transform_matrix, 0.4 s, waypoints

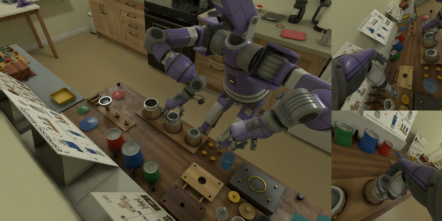R 413 -40 98, 2 -6 -100, 88 -47 4, 51, tips 15 14 124, 24 80 126, 6 80 125, -10 42 56. L 457 340 302, 0 0 -100, -77 64 0, 90, tips 15 6 125, 24 -99 126, 6 -99 126, -10 -40 66. Base. Camera 865 512 832, -42 -58 -70, -81 59 0
right matrix: 0.473 0.881 0.018 0.413 0.880 -0.471 -0.059 -0.040 -0.043 0.044 -0.998 0.098; gripper: 0.051; thumb: 0.015 0.014 0.124; index: 0.024 0.080 0.126; middle: 0.006 0.080 0.125; ring: -0.010 0.042 0.056
left matrix: -0.639 -0.769 0.000 0.457 -0.769 0.639 -0.001 0.340 0.001 0.000 -1.000 0.302; gripper: 0.090; thumb: 0.015 0.006 0.125; index: 0.024 -0.099 0.126; middle: 0.006 -0.099 0.126; ring: -0.010 -0.040 0.066
base: 0.000 0.000 0.000

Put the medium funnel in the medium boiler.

right matrix: 0.471 0.882 0.014 0.413 0.880 -0.469 -0.070 -0.040 -0.055 0.045 -0.997 0.094; gripper: 0.036; thumb: 0.016 0.014 0.124; index: 0.024 0.079 0.126; middle: 0.006 0.079 0.125; ring: -0.010 0.042 0.057
left matrix: -0.639 -0.769 -0.001 0.457 -0.769 0.639 -0.001 0.340 0.001 0.000 -1.000 0.301; thumb: 0.014 0.006 0.125; ring: -0.010 -0.040 0.065
base: 0.001 0.000 0.000
